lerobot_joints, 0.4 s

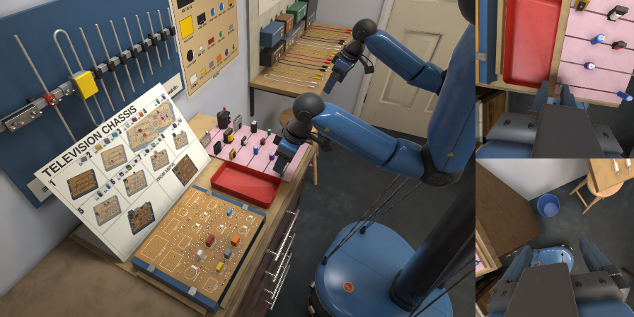R joints -10 -3 122 -3 -102 9, 456 -160 117, 30 0 -96, 0 -100 0, 94. L joints 17 -13 126 1 -98 -5, 384 306 87, 25 6 -97, 21 -98 -1, 27. Torso joints 811. Base. Camera 64 842 707, 49 -53 -69, -76 -64 -4
{"right_j1.pos": -10.3, "right_j2.pos": -2.9, "right_j3.pos": 121.5, "right_j4.pos": -3.0, "right_j5.pos": -101.7, "right_j6.pos": 9.0, "right_grip.pos": 100, "left_j1.pos": 17.4, "left_j2.pos": -13.2, "left_j3.pos": 126.1, "left_j4.pos": 1.1, "left_j5.pos": -98.0, "left_j6.pos": -5.3, "left_grip.pos": 29, "t1.pos": 811.0, "forward.pos": 0.0, "left.pos": 0.0, "turn_left.pos": 0.0}

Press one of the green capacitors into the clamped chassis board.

{"right_j1.pos": -10.2, "right_j2.pos": -3.0, "right_j3.pos": 121.5, "right_j4.pos": -3.0, "right_j5.pos": -101.6, "right_j6.pos": 9.0, "right_grip.pos": 100, "left_j1.pos": 13.4, "left_j2.pos": -14.5, "left_j3.pos": 122.3, "left_j4.pos": 0.5, "left_j5.pos": -92.8, "left_j6.pos": -1.5, "left_grip.pos": 29, "t1.pos": 811.0, "forward.pos": 0.0, "left.pos": 0.0, "turn_left.pos": 0.0}
